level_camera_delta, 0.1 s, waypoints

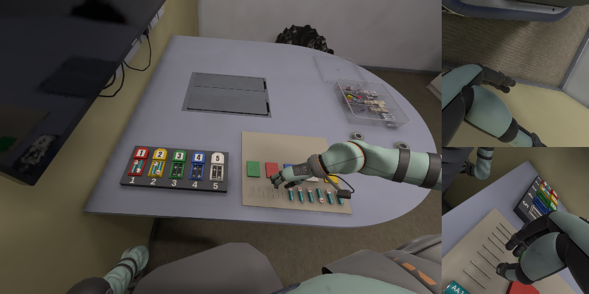R 218 513 221, -6 100 1, -100 -6 6, 19, tips 13 23 105, 18 55 106, 4 56 105. L -303 857 -135, -35 5 -94, -20 -98 3, 81, tips 13 10 103, 18 -89 104, 3 -90 105. Base. Head -17 46. Camera 1326, 4 81 58, 100 -5 0

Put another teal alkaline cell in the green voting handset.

R544516492500501499499t500500500i500500500m500501500 L500500500500500499500 B500500500 E501500
